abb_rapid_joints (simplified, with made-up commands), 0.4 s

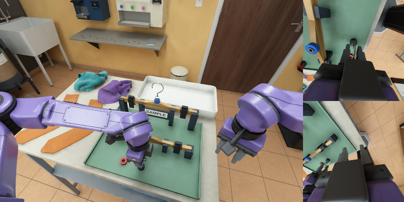R joints 151 46 41 128 99 84 -117, 382 -181 179, 0 0 -100, -50 -87 0, 39. L joints 100 42 77 128 63 97 140, 361 94 76, 0 0 -100, -99 10 0, 23. Torso joints 768. Base. Camera 132 14 608, 71 12 -69, 16 -99 0
T_ROB_R: MoveAbsJ [151.5,46.5,41.3,127.9,99.0,84.4,-116.5], v10, fine, tool0;
T_ROB_R: g_MoveTo 38.9;
T_ROB_L: MoveAbsJ [100.2,42.4,77.1,128.2,62.8,96.7,139.5], v10, fine, tool0;
T_ROB_L: g_MoveTo 22.8;
Set_torso [767.9];
Set_base [0.0,0.0,0.0];

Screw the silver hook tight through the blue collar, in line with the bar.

T_ROB_R: MoveAbsJ [151.4,46.4,41.3,127.9,99.0,84.3,-116.5], v10, fine, tool0;
T_ROB_L: MoveAbsJ [98.4,42.1,75.7,128.0,60.8,94.9,140.4], v50, fine, tool0;
